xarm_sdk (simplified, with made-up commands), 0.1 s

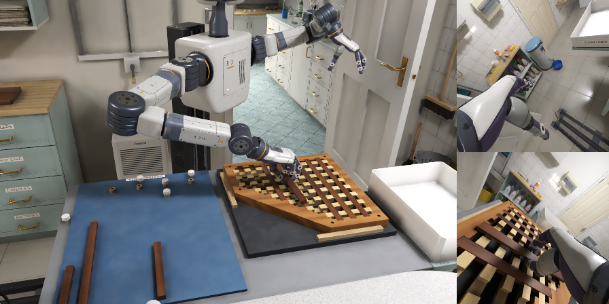R 494 -240 66, 23 19 -95, 62 72 30, 13, tips 15 34 124, 23 62 125, 6 62 125, -10 42 56, -22 42 51. L 451 299 279, 1 0 -100, -96 -30 0, 96, tips 15 12 123, 21 -106 124, 4 -106 125, -13 -107 122, -28 -104 102. Base. Camera 921 -1163 700, -51 72 -48, 81 58 1
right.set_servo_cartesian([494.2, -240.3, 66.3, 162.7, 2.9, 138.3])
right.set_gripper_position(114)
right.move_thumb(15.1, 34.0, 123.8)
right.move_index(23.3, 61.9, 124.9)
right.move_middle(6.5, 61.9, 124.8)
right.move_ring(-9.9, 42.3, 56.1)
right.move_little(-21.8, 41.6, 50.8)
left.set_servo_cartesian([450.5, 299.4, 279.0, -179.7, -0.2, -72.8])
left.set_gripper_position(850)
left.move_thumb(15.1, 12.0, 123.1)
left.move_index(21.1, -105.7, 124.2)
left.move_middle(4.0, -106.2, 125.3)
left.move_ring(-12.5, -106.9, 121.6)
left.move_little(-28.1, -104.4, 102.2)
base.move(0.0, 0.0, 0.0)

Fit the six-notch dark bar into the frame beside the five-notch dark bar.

right.set_servo_cartesian([492.4, -239.0, 63.3, 162.7, 2.9, 138.3])
right.set_gripper_position(0)
right.move_thumb(17.0, 51.4, 117.8)
right.move_index(22.5, 52.3, 122.0)
right.move_middle(5.9, 53.5, 121.5)
right.move_ring(-10.0, 42.5, 56.0)
right.move_little(-21.2, 41.1, 51.1)
left.set_servo_cartesian([450.5, 299.7, 278.9, -179.7, -0.2, -72.8])
base.move(-0.2, -0.2, 0.0)
